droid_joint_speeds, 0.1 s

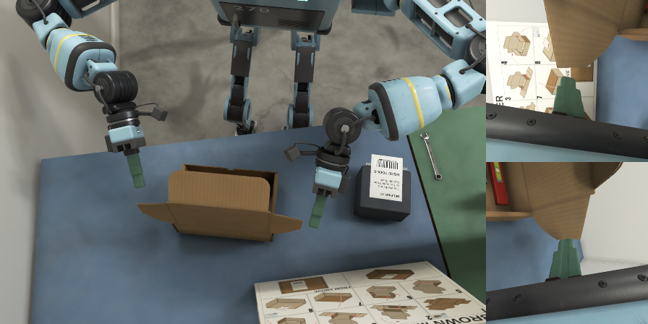R joints 100 62 -71 119 41 -47 -37, 610 -230 200, 82 33 -47, 46 11 88, 0. L joints 131 40 -108 111 39 -58 -7, 643 153 183, 81 -12 -57, -56 8 -82, 0. Torso joints 387. Base. Camera 909 62 1098, -38 -8 -92, -14 99 -3

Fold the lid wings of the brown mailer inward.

[0.16, -0.43, -0.06, -0.59, 0.15, -0.46, -0.17, 1.00, 0.00, 0.00, 0.00, 0.00, 0.00, 0.00, 0.00, 1.00, 0.000, 0.000, 0.000, 0.00]
